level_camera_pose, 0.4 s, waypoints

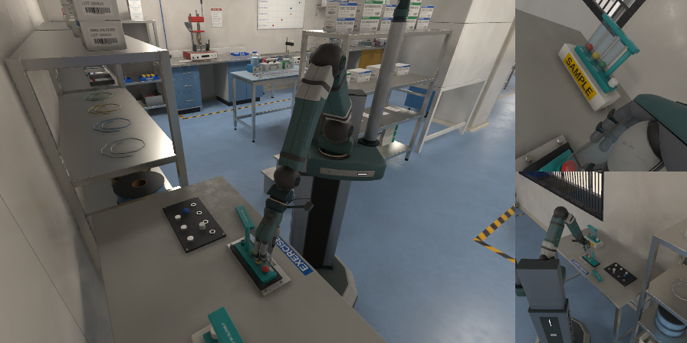R 34 625 561, -2 100 -3, -57 -4 -82, 25, tips 15 27 124, 23 68 125, 6 68 125. Base. Camera 1587, 1 52 86, 100 -1 0
R508656390498600497443496418025t500500500i500500500m500500500 B500500500

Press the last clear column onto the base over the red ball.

R508658390498600497443496418011t501508498i500496499m500497499
